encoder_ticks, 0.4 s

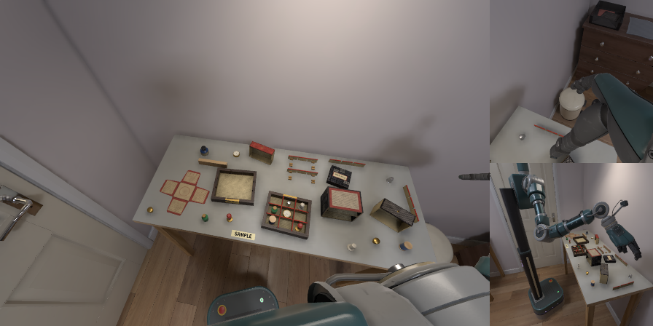R joints -16 37 62 95 19 -78 71, 265 -730 297, 50 -7 -86, -31 -94 -10, 96, tips 15 -12 123, 24 105 124, 6 106 125, -10 40 67, -22 39 60. Torso joints 916. Base. Camera 121 -22 805, 55 -11 -83, -20 -98 0
1863,2470,2757,3127,2261,1160,2853,96,15,-12,123,24,105,124,6,106,125,-10,40,67,-22,39,60,916,0,0,2048

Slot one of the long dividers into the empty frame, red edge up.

1863,2473,2758,3127,2262,1157,2853,96,15,-12,123,24,105,124,5,106,125,-10,40,67,-21,39,60,906,0,0,2048
